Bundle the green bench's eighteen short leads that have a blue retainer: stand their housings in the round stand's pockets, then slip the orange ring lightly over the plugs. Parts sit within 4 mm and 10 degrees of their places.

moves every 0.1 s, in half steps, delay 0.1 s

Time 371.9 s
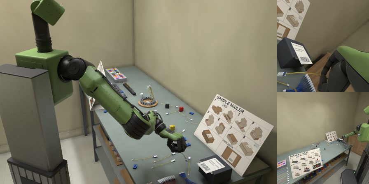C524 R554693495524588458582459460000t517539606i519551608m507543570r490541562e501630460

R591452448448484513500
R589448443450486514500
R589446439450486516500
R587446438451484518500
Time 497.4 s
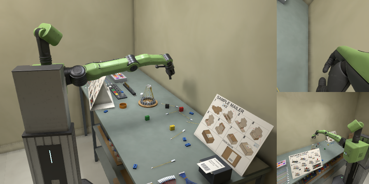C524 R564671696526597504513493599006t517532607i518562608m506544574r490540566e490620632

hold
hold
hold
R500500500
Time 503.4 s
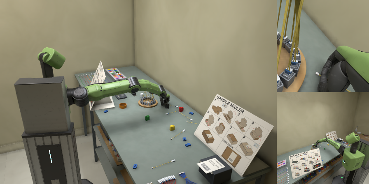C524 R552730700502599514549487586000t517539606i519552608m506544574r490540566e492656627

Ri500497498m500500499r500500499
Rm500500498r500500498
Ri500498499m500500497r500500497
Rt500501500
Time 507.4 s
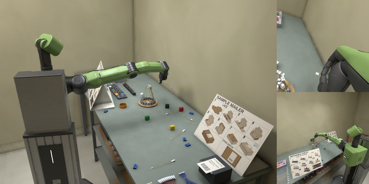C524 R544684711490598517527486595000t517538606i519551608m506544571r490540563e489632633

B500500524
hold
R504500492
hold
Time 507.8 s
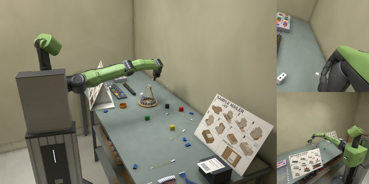C524 R535684722490598516521486597000t517538606i519551608m506544571r490540563e484632643

hold
R497498502
hold
hold
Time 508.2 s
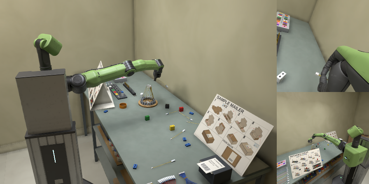C524 R536684721490598516521486597000t517538606i519551608m506544571r490540563e484632642

R499500503501500497500
R498510516499496488500
R494520530499492477500
R490530543498488465500
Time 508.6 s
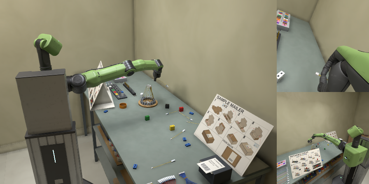C524 R536686723495599516519485597000t517538606i519551608m506544571r490540563e484632642

R486542548500486457500
R482548545502484453500
R477552537503482450500
R470552527503480450500
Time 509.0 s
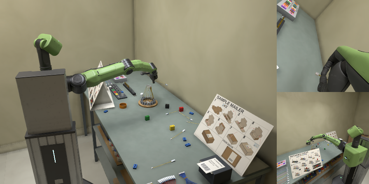C524 R534695733524595518502481598000t517538606i519551608m506544571r490540563e482630646

R461548516506482451500
R451542501506482451500
R443536490504480452500
R437526481501482454500
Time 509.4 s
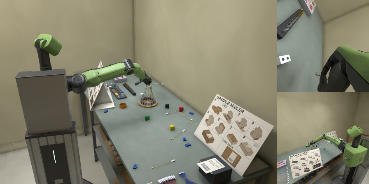C524 R526704735554580526482481597000t517538606i519551608m506544571r490540563e483630643

R435518478497482456500
R437512477495482456500
R442508474489482454500
R451506473486482454500
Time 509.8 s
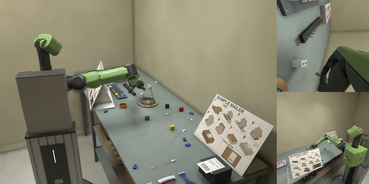C524 R514707732571563532466491594000t517538606i519551608m506544571r490540563e488635634

R459504474484482453500
R469504475479484454500
R478504474477484455500
R486506476476486456500
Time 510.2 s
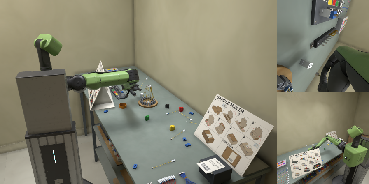C524 R505707726586537536455519587000t517538606i519551608m506544571r490540563e491641629

R493506476477486458500
R497506478480488466500
R501506483483492475500
R501502490490496485500
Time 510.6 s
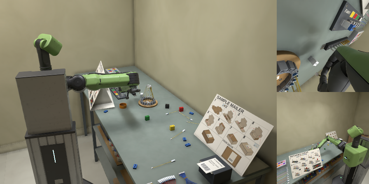C524 R504708721590519539456544578000t517538606i519551608m506544571r490540563e491646626

hold
hold
hold
hold
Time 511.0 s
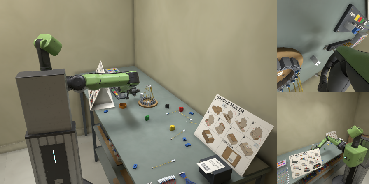C524 R504708720590516540458549576000t517538606i519550608m506544571r490540563e491645627

hold
R501500502
hold
hold
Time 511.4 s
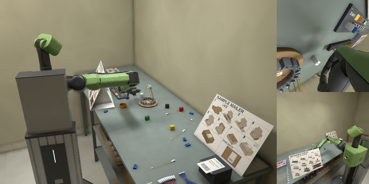C524 R504708720590516540457549576000t517538606i519550608m506544571r490540563e491645627

hold
R500496500499498496500e504524485
R502490503498496489500e504532481
R506480508495492482500e502530484
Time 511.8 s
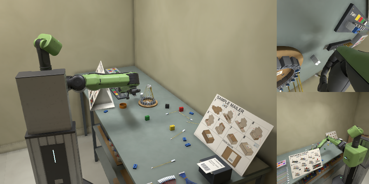C524 R504708720590515540458549576000t517538606i519550608m506544571r490540563e491646626

R509470513491490472500
R511462517487488463500
R515454519484488458500
R520448520482488454500
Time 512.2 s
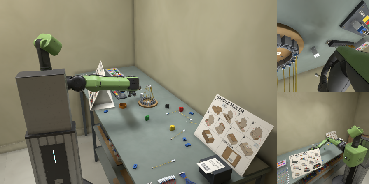C524 R507701723588498547465564568000t517538606i519550608m506544571r490540563e492652623

R523444521480488451500
R526442521479490449500
R528442520477490448500
R530442516476492449500
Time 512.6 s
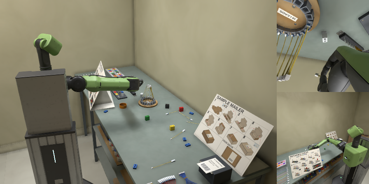C524 R512688728579476556486582555000t517538606i519550608m506544571r490540563e491653624

R529442515477494451500
R523452509479496457500
R519462507483498463500e494426528
R514466507482498466500e492428532
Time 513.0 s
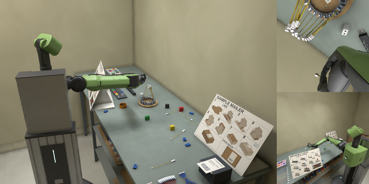C524 R517677731566462565514591540000t517538606i519550608m506544571r490540563e491648625

R511464509480498463500e492460520
R514462507474500457500e497480509
R512464504472502454500e495480511
R508466504470502455500e493478512
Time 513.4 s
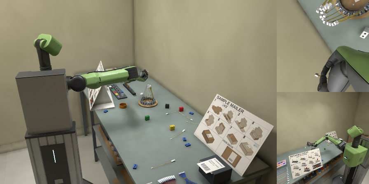C524 R519670733555456571536589527000t517538606i519550608m506544571r490540563e490637630

R499474503467502454500
R494482499467504454500
R488494493467506457500
R485502491465506458500
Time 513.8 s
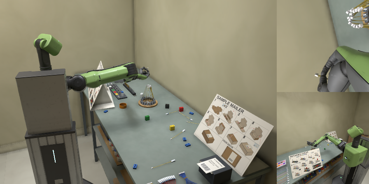C524 R519664734541457581565576507000t517538606i519550608m506544571r490540563e488633633

R479516483464508459500
R475526476462508460500
R470538465461510463500
R470544455461512466500
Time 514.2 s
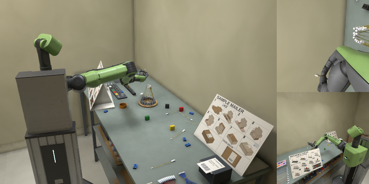C524 R514669730533471590586548483000t517538606i519550608m506544571r490540563e487631636

R469548446460512469500
R470550441461512470500
R476544446462510472500
R484536461462508475500
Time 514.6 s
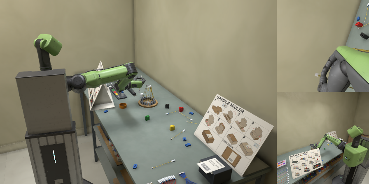C524 R508679720536488593592523467000t517538606i519550608m506544571r490540563e487634636

R494528480464504478500t500502499m500500499
R504522495466500482500
R507518507470498487500
R510514512472496490500
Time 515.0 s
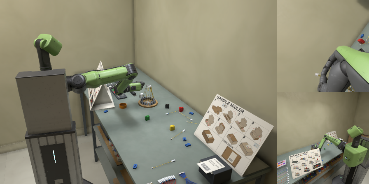C524 R507686715538509592592495462000t517538606i519550608m506544570r490540563e487636636

R509510513477496494500
R508506512483496497500
R504502509489498498500
R502502506494498499500
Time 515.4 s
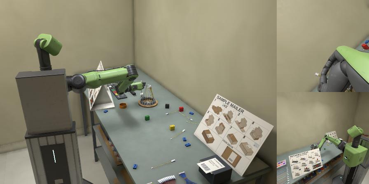C524 R509689717536522591593486466000t517538606i519550608m506544570r490540563e488637634

hold
hold
hold
R501500497504502499500
R503500493510502501500
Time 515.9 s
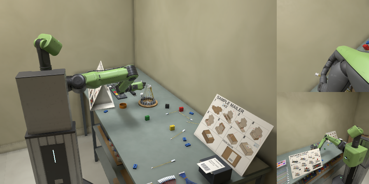C524 R509689718536523590593485467000t517538606i519550608m506544570r490540563e489637634

R505500489516504502500
R506500487523504502500
R504502485528502503500
R503502486529500505500
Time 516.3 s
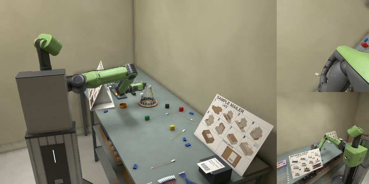C524 R510689716538513592593490464000t517538606i519550608m506544570r490540563e487635638

R501502487529500505500
R498502487525498505500
R498502489517498503500
R499502496511498502500
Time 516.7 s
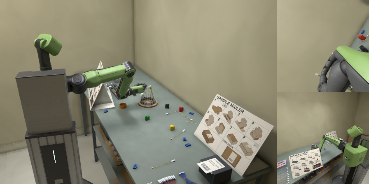C524 R510689713537495593593500463000t517538606i519550608m506544570r490540563e484635644

R501504497
R502506499502498503500
R502508499502498506500
R502508499
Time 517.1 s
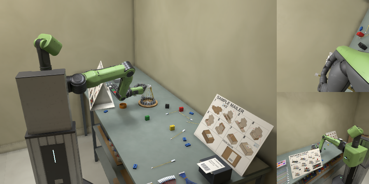C524 R510690712536490593593504465000t517538606i519550608m506544570r490540563e483635645

R506506494496500493500
R510504493493502483500
R511504495489502483500
R508506497484502487500
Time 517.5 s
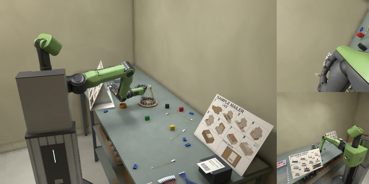C524 R511691712535491593593499464000t517538606i519550608m506544570r490540563e482636647

R503506501476504485500
R499506506470504479500
R497506509467502479500
R497508509471502481500
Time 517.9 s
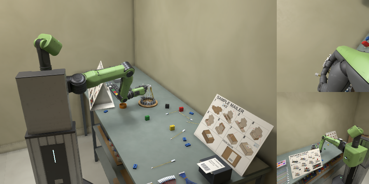C524 R512693712537500593592485464000t517538606i519550608m506544570r490540563e482636647

R496506508475502483500
R496504505475502483500
R496504505476502485500
R496504505481502489500
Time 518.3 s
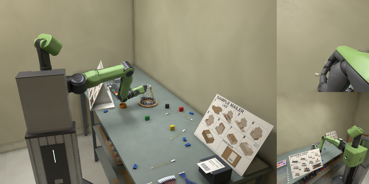C524 R512695713539514591588465468000t517538606i519550608m506544570r490540563e481636648

R498502504495500503500
R498500501508500516500
R500500500509500513500
hold
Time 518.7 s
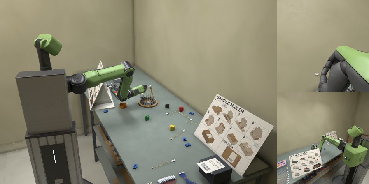C524 R511696714539521589588462470000t517538606i519550608m506544570r490540563e482635646

hold
hold
R499500498499500496500
R499500498497500492500
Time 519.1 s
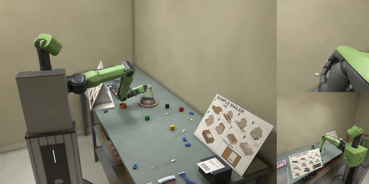C524 R511696714539521590588464470000t517538606i519550608m506544570r490540563e482635646

R500498500497500492500
R500498500498500494500
R501498497506500498500
R501496494513500506500
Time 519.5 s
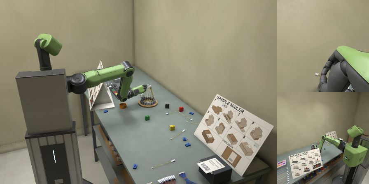C524 R512696714540520589587459471000t517538606i519550608m506544570r490540563e481635648

R501494494520500513500
R503494493524498515500
R503494493528498517500
R503494493529498519500
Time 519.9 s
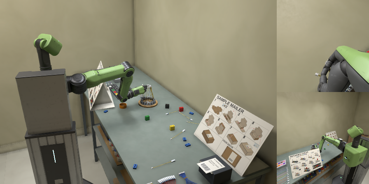C524 R512694713538513591589468467000t517538606i519550608m506544570r490540563e481636648

R500492493529498519500
R498492494527498518500
R496492498523498516500
R494494502517498515500
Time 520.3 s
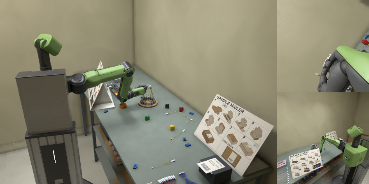C524 R512692712536496593593490464000t517538606i519550608m506544570r490540563e482636647

R491492504510498512500
R491488504507500510500
R490486499505502504500
R489488495503502498500
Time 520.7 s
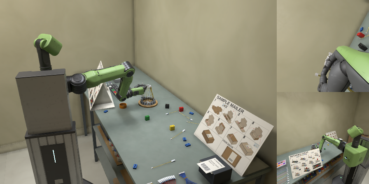C524 R510690712536491593593502464000t517538606i519550608m506544570r490540563e483635646

R493492493504502495500
R494496492
R494500492503500498500
hold
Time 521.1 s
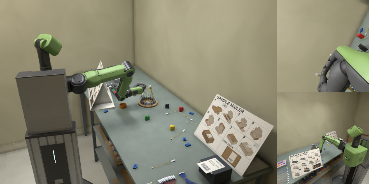C524 R509688711537488592593502463000t517538606i519550608m506544570r490540563e482635646

R499498498
hold
hold
R502498506498500501500
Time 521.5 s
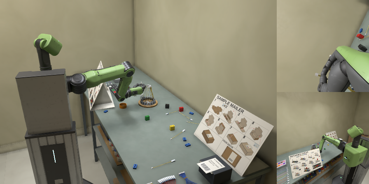C524 R509688710537487592593502463000t517538606i519550608m506544570r490540563e482635646

R504496514498500504500
R506494520496498505500
R504494521496498505500
R502494518498498504500
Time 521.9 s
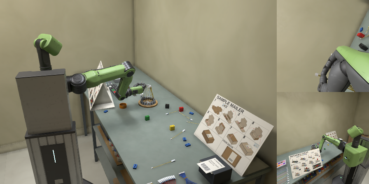C524 R510688713536489593593503464000t517538606i519550608m506544570r490540563e483634645

R502496511498498504500
R501498504
hold
hold
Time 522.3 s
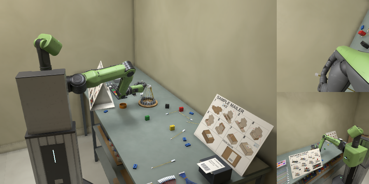C524 R510687715536492593593505465000t517538606i519550608m506544570r490540563e483634644

R499500503496500498500
R499502506489500498500
R498502511479500494500
R496504515471498493500
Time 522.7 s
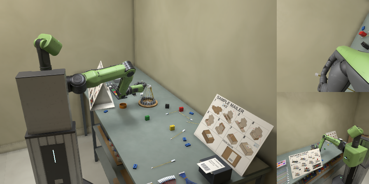C524 R510687716535493593593503465000t517538606i519550608m506544570r490540563e484634643

R493506519466496492500
R492508520462494489500
R489506519462492489500
R488506518465490490500
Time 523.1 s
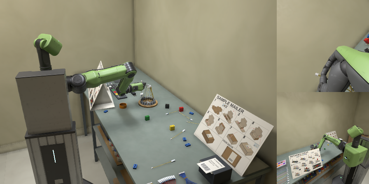C524 R509689719533515593594489468000t517538606i519550608m506544570r490540563e486634639

R488504515473492492500
R491502511480492492500
R493500507487494494500
R496500505
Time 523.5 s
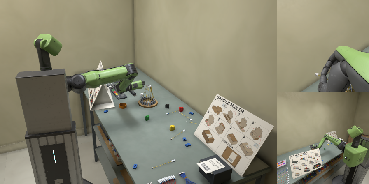C524 R506691722530533590595477477000t517538606i519550608m506544570r490540563e488635636

R498500501497498499500
hold
hold
R504500495509502503500
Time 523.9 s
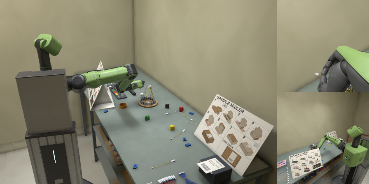C524 R506691723529535589595475480000t517538606i519550608m506544570r490540563e488635635

R509500489518506505500
R513500480527510508500
R516500473537512512500
R515500471541510511500
